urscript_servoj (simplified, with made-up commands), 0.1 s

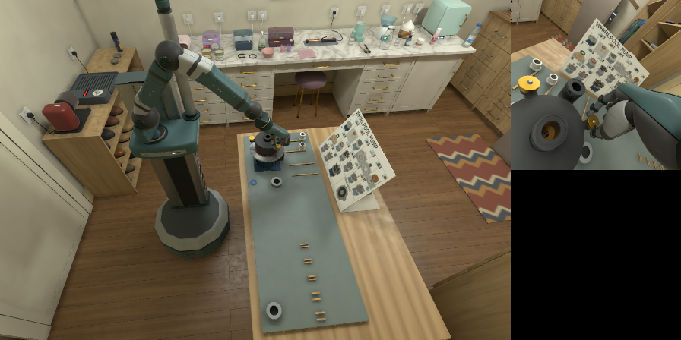R joints -78 28 104 11 0, 171 582 1070, 0 0 -100, 21 98 0, 2, tips 2 35 124, 26 60 126, 6 45 71. Torso joints 720. Base. Camera 985 396 1921, -62 6 -78, 10 99 0
servoj([-1.3566, 0.4802, 1.8228, 0.1908, -0.0014])
rq_move(249)
set_thumb([0.002, 0.035, 0.124])
set_index([0.026, 0.060, 0.126])
set_middle([0.006, 0.045, 0.071])
set_torso([0.720])
set_base([0.000, 0.000, 0.0000])

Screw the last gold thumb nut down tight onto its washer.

servoj([-1.3548, 0.4798, 1.8226, 0.1919, -0.0008])
rq_move(255)
set_thumb([0.006, 0.039, 0.123])
set_index([0.025, 0.056, 0.124])
set_base([0.000, 0.000, -0.0003])
